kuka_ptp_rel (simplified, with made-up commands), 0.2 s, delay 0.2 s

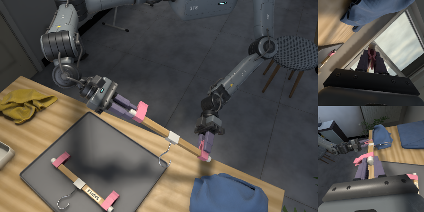R joints 105 75 -97 79 -61 46 -127, 562 -433 1062, 39 71 -58, 85 -52 -6, 20. L joints 52 -5 -89 58 36 -23 0, 663 -206 889, 88 -47 0, 29 53 80, 21. Torso joints 332. Camera 985 -420 1630, -59 11 -80, 23 97 -3

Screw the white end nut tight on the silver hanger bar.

R: PTP_REL {A1 -2.50, A2 -0.03, A3 3.30, A4 -0.19, A5 -1.14, A6 -0.55, A7 21.91}
R: GRIP(0.0)
L: PTP_REL {A1 0.04, A2 0.01, A3 0.02, A4 -0.02, A5 -0.05, A6 0.02, A7 0.03}
L: GRIP(0.0)
